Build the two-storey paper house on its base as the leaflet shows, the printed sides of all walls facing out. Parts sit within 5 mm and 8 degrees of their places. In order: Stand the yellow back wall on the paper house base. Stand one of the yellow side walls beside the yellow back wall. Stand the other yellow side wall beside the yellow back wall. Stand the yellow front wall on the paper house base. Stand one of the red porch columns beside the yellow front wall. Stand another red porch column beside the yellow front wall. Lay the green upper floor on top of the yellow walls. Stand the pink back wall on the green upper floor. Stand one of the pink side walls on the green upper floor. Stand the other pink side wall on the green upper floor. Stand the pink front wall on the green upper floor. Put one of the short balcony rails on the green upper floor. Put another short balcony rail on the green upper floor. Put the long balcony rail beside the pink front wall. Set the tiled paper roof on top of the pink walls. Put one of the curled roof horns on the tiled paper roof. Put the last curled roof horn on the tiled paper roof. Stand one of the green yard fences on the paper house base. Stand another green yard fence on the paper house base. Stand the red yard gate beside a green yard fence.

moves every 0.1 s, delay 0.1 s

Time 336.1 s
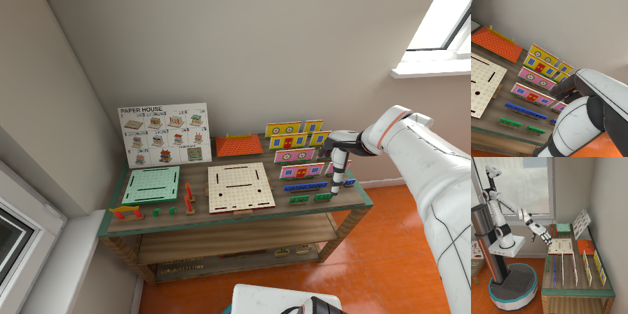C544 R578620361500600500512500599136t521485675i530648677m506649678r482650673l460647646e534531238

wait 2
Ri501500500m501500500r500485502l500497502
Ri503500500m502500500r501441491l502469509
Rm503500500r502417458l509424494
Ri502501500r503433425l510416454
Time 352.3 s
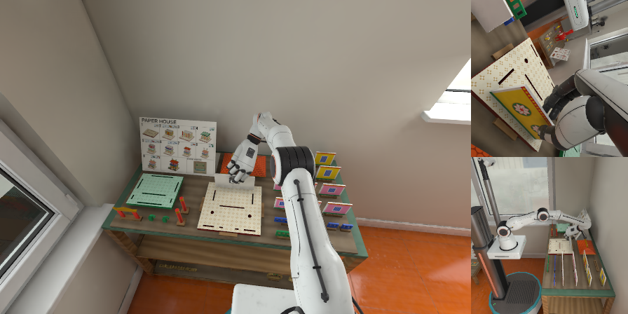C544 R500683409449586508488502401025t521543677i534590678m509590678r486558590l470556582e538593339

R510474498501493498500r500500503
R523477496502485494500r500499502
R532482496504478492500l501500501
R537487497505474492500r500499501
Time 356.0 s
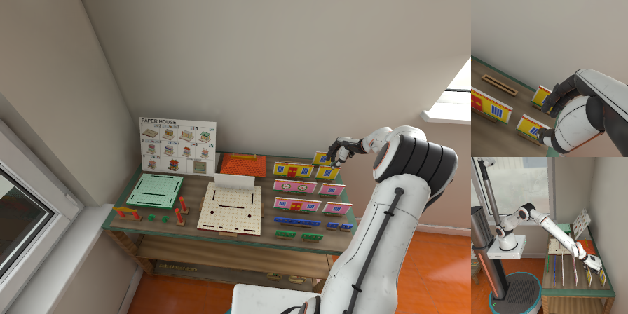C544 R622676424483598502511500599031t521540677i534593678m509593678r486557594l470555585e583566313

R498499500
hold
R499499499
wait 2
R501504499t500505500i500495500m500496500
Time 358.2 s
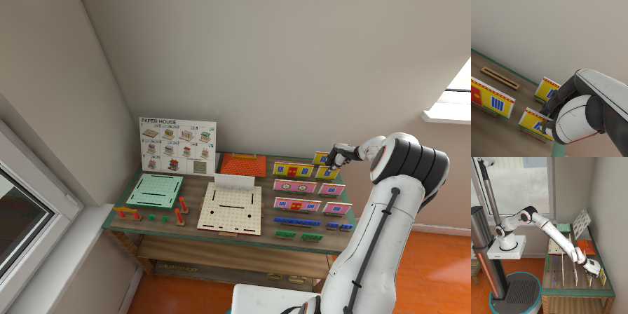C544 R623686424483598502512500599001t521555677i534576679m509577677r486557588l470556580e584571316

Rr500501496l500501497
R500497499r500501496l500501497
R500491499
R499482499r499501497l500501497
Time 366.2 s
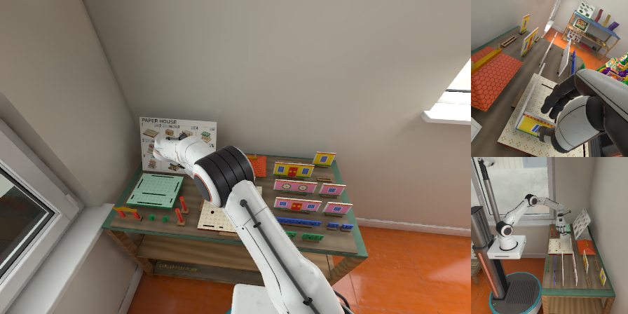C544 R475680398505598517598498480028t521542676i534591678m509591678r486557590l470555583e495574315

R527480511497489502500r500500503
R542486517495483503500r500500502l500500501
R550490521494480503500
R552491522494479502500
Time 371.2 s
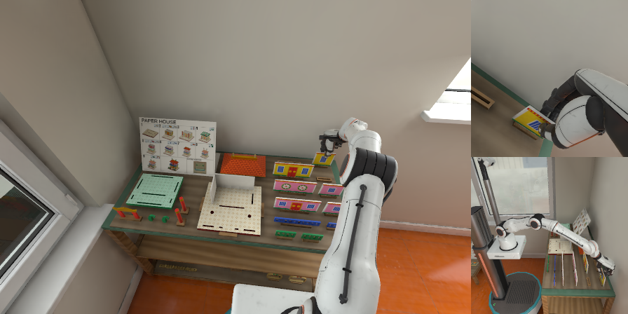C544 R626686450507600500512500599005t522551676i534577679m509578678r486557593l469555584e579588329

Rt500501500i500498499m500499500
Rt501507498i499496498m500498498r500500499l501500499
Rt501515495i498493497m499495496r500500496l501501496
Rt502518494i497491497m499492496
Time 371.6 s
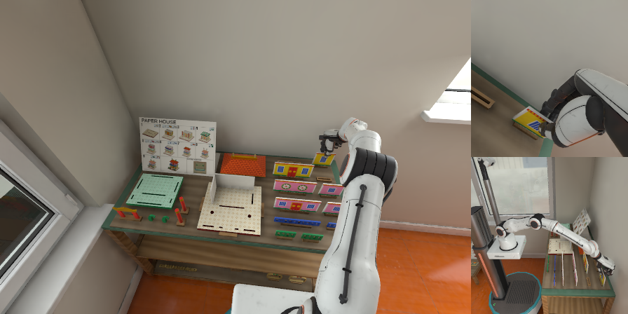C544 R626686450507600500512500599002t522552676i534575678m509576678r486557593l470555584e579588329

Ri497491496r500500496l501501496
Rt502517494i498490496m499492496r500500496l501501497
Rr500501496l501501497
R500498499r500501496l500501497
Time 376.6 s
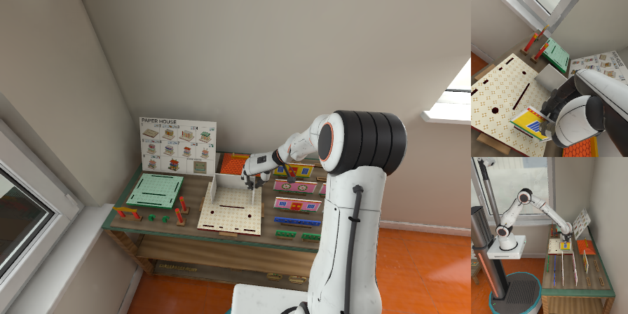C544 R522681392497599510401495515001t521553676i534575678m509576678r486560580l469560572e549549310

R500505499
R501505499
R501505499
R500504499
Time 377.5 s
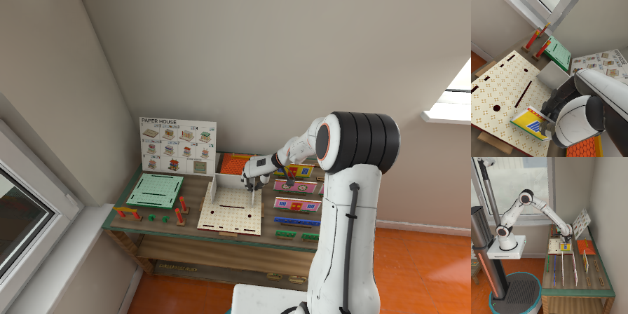C544 R522685393497599510401495515000t522553676i534574678m509575678r485561579l469560572e549551312

R502500499t500503499i499499499m500499499
Rt500499500i500501500m500501500
Rt500499500i500501500m500501500
Rt500498500i500502500m500502500
Rt500498500i500503500m500502500
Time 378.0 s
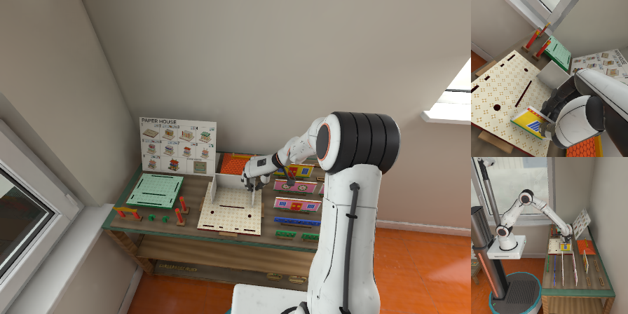C544 R522685393497599510401495515004t521551676i534576678m509577678r485561579l469560572e549551312

Rt500496500i500504500m500504500
Rt500497500i500506500m500506500r500498503l501498503
Rt500501500i500503500m500503500r500499505l500498504
R500496499t500497500i500507500m500506500r501496507l501497508
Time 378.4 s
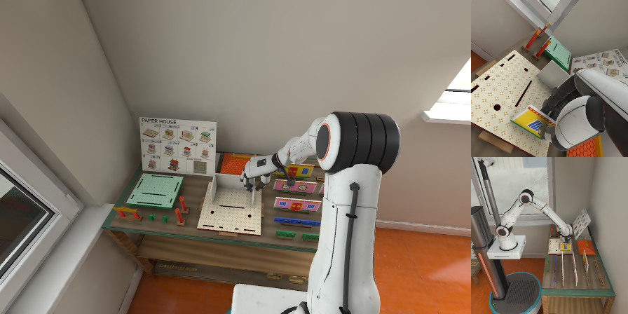C544 R522685393497599510401495515012t521547676i534581678m509581678r485560580l469559573e549551312

R500492499t500492500i500511500m500510500r500498508l500499505
R501485499r500499506l500501504
R501478499r500501505l501500502
R502475505500506498500r500500503l501500502
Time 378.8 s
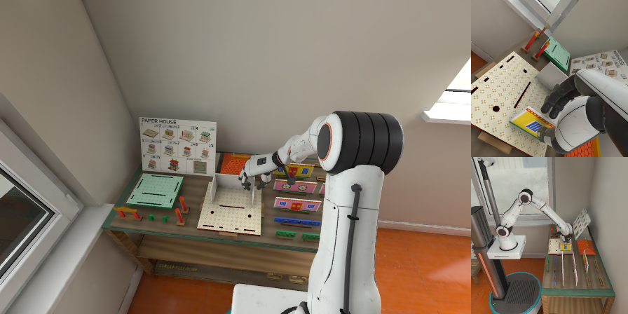C544 R522682392497599510401495515029t521541676i534592678m509592678r486557590l469557580e549549310

R503475515500515495500r500500503
R506479522500522492500l500499502
R508486526500526491500
R511489527500527491500
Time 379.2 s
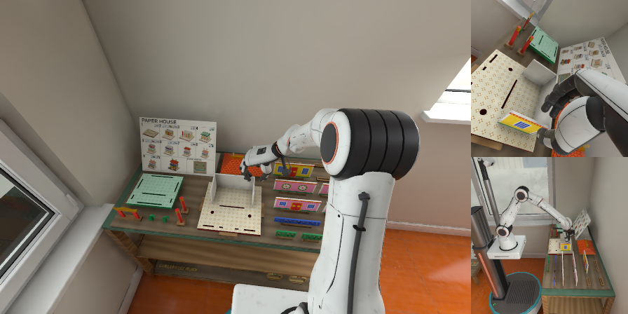C544 R524672398505599509406502534032t521540676i534593678m509593678r486557594l469557583e547545304

R513491526501526492500l501499501
R517491526502525493500
R520492524503524493500
R524493522504522493500
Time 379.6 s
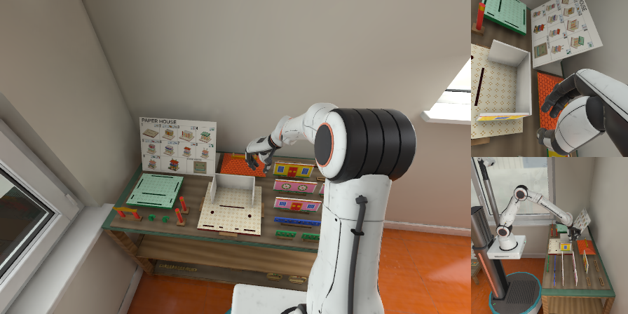C544 R531668410519598502428512568032t521540676i534593678m509593678r486557594l470555585e544544303

R527494520505520494500
R531495519506519495500
R534497517506519494500
R534501514506517494500
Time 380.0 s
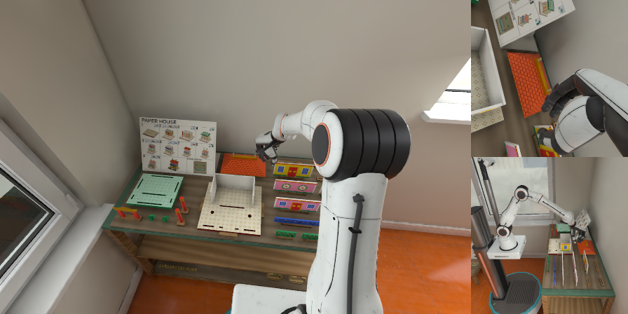C544 R543666419526596500454513588032t521540676i534593678m509593678r486557594l470555585e543544304

R534504514506516495500
R535507512505516495500
R535509511504517495500
R535512509504517495500
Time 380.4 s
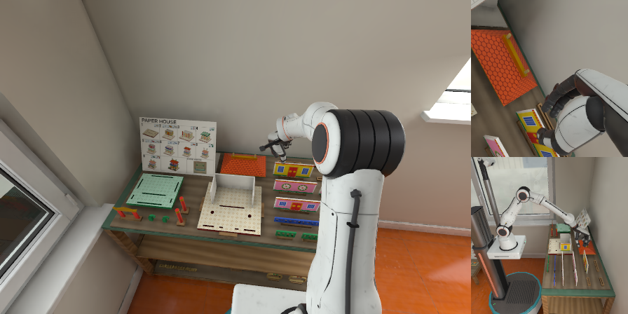C544 R558667425532595498479509598032t521540676i534593678m509593678r486557594l470555585e545547307

R535515509504516494500
R533516507504514493500
R528514505505512492500
R519509503505508493500
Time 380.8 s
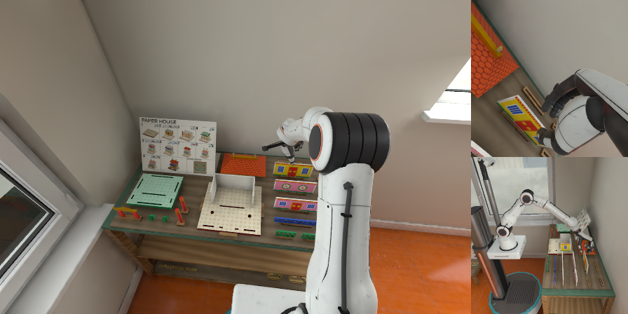C544 R572674428537593494504504600032t521540676i534593678m509593678r486557594l470555585e546552313

R508503501
hold
hold
R501501499500500499500t500499500
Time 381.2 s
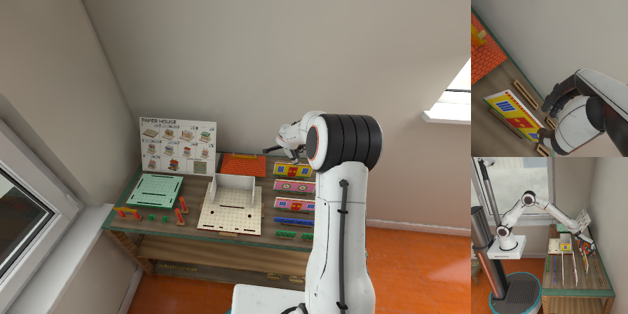C544 R577676430541591495511500599032t521540676i534593678m509593678r486557594l470555585e546554316

R501506499t500504500i500495500m500495500
R501512498500500499500
R501517498i499495500m500495500
R501519498t500503500i499495500m500495500
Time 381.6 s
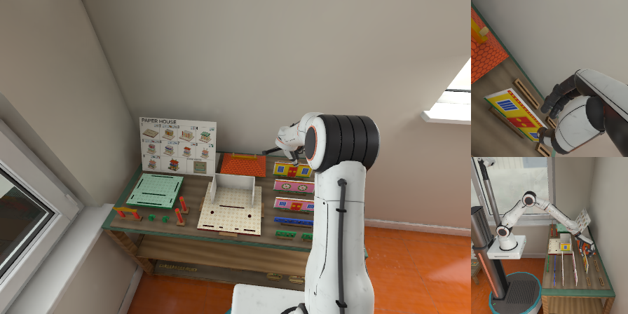C544 R578679429542590495511500599025t521542676i534589678m509589678r486557594l470555585e546556317

R501516499t500503500i500495500m500495500
R500510499t500503500i500495500m500495500
R500503499t500503500i500495500m500495500
R500500499t500503500i500495500m500495500
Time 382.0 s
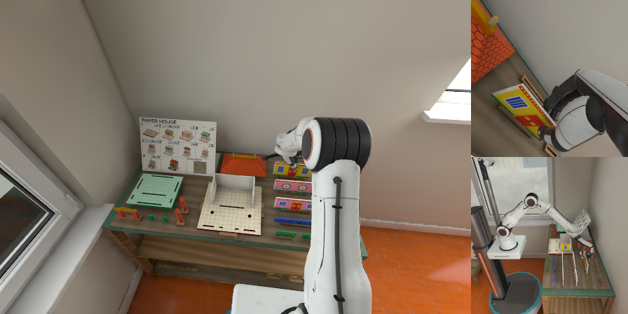C544 R578686429543590495512500599016t521546676i534583678m509583678r486557594l470555585e546559320

R500500499500500500500t500503500i500495500m500495500
Rt500503500i500495500m500495500
Rt500504501i500494500m500495500
Ri500496500
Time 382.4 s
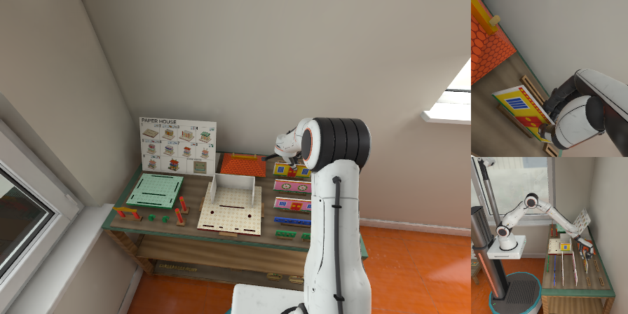C544 R578687429543590495511500599006t522550676i534577678m509576678r486557594l470555585e546559320

Rt500503499i499498499m500499499r500500499
R501499499t501511495i498496497m499496497r500500496l500501497
Rt502517493i498493496m499493495l501500496
Rt502517494i498492497r500500496l501501496
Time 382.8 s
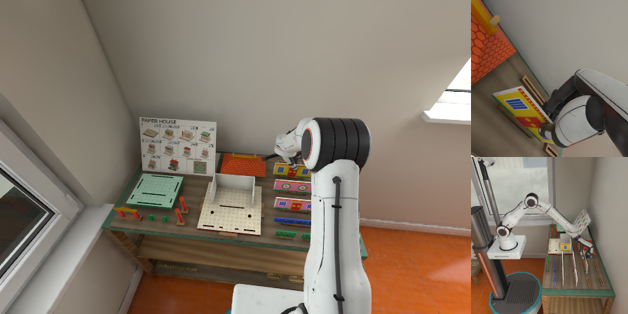C544 R578687429543590495511500599002t521551676i533575678m509574678r486557593l470556584e546559320

Rm500493497r500500496l501501496
Ri498491497r500500496
R500498499r500501496l500501497
R500491499r500501496l500501497
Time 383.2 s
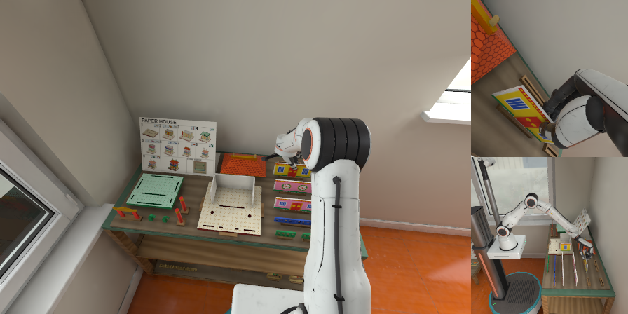C544 R578686429543590495511500599001t522552676i533575678m509574677r486557587l470557578e546559320

R499483498
R493473495501501499500i498492497r499501496l500501497
R485466490501503499500
R474462484502505499500
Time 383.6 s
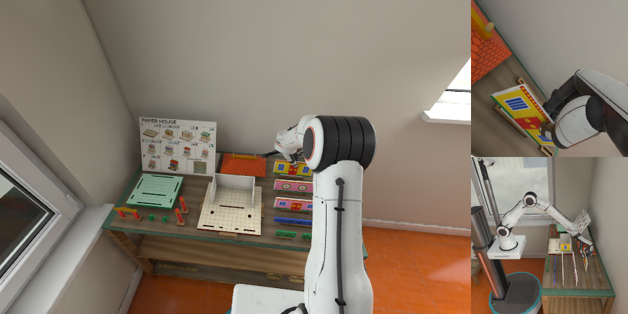C544 R577680428543590496512499599001t522552676i533574678m509574677r486558583l470558575e545555317

R466463477502507498500r500502498l500501498
R461466472501509498500
R460470470500509499500
R461473468498508499500
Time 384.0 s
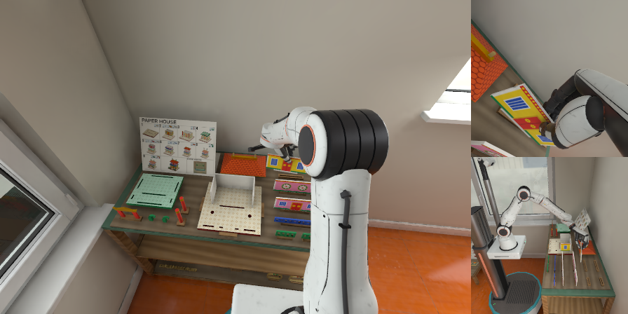C544 R563664420544589495521495598001t522552676i533574678m509574677r486560580l469560572e538545305

R462474464497508500500
R464477462495508502500
R463480460494506502500
R462485459494503502500
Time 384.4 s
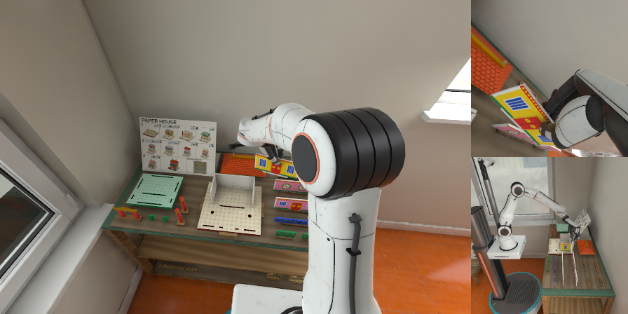C544 R546653405543590489533496594001t522552676i533574678m509574677r486560580l469560572e533539294

R461490459494500503500
R459497460494496502500
R457504461495492501500
R456515466497489501500
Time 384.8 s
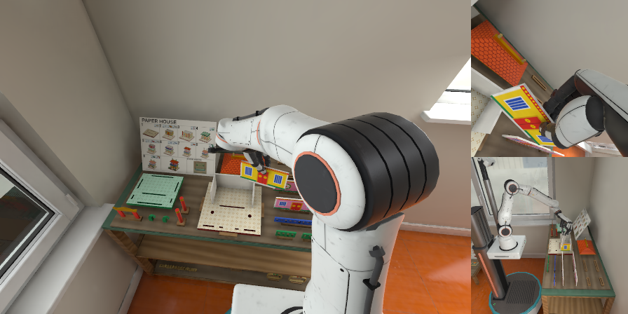C544 R528648387541590483532503595001t522552676i533574678m509574677r486560580l469560572e530535283

R456525472498488501500
R459534481500490500500
R463541490501492501500
R470544498502495502500
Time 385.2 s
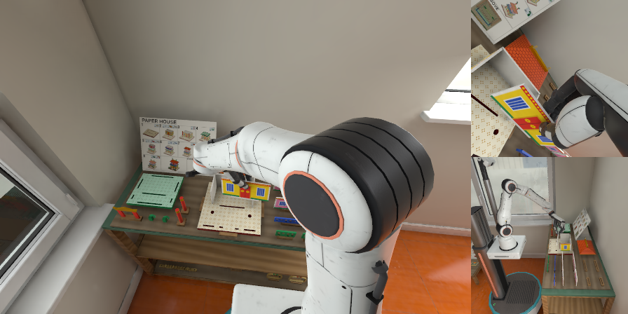C544 R509658376544589490515504599001t522552676i533574678m509574677r486560580l469560572e525535280

R476542503503498502500
R484531505
R491520504502500502500
R496509502
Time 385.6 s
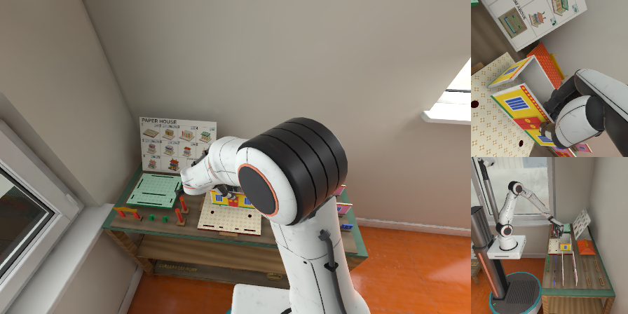C544 R498675377544590494511501599001t522552676i533574678m509574677r486560580l469560572e515541290

R499503500
R500500499500500501500
R501499499
hold
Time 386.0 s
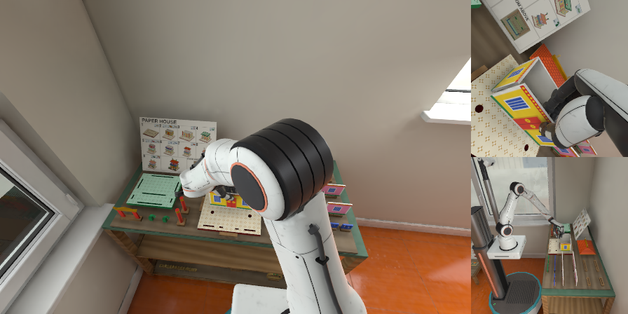C544 R496678378542590495511500599001t522552676i533574678m509574677r486560580l469560572e514543291

R501499500
R501501501501500500500
R501502502501499500500
R501503503501499500500
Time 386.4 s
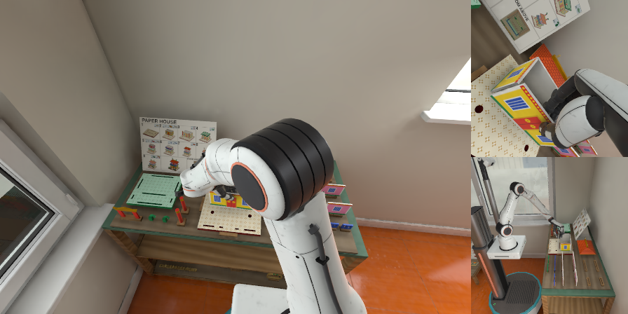C544 R497678379542591495511500599001t522552676i533574678m509574677r486560580l469560572e514543292

R502503503502499500500
R501503503502498500500
R501503503
R501502503502499500500
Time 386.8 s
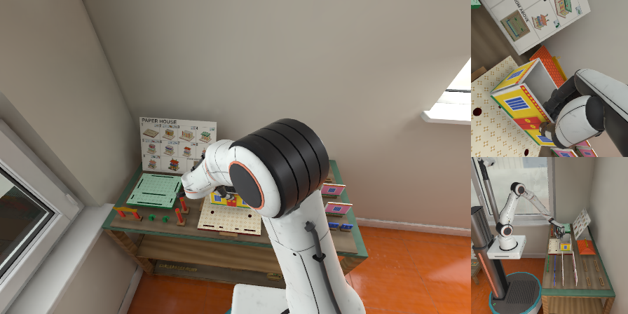C544 R497680380543590498509498600001t522552676i533574678m509574677r486560580l469560572e513544293

R501502503
R501503501
R501505500
R501505500
